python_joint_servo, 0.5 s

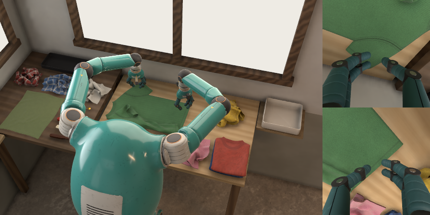R joints 96 48 -77 81 88 -80 98, 564 -141 823, 0 1 -100, 71 -70 0, 22, tips 0 -20 146, 12 19 147, -12 19 147. L joints 104 44 -89 67 88 -73 -23, 642 164 834, 15 9 -98, -34 94 3, 21, tips 0 20 145, 12 -19 146, -12 -19 147. Torso joints 430. Base. Camera -800 -470 2407, 63 21 -75, 30 -95 -2
right.servo_j([1.675, 0.843, -1.351, 1.415, 1.528, -1.402, 1.711])
right.gripper.move(0.022)
right.move_thumb(0.000, -0.020, 0.146)
right.move_index(0.012, 0.019, 0.147)
right.move_middle(-0.012, 0.019, 0.147)
left.servo_j([1.817, 0.762, -1.553, 1.167, 1.530, -1.272, -0.397])
left.gripper.move(0.021)
left.move_thumb(0.000, 0.020, 0.145)
left.move_index(0.012, -0.019, 0.146)
left.move_middle(-0.012, -0.019, 0.147)
torso.move(0.430)
base.move(0.000, 0.000, 0.000)

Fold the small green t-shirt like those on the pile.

right.servo_j([1.668, 0.836, -1.352, 1.406, 1.523, -1.396, 1.716])
right.move_index(0.012, 0.019, 0.146)
right.move_middle(-0.012, 0.018, 0.146)
left.servo_j([1.815, 0.787, -1.573, 1.220, 1.506, -1.219, -0.691])
left.move_index(0.012, -0.018, 0.147)
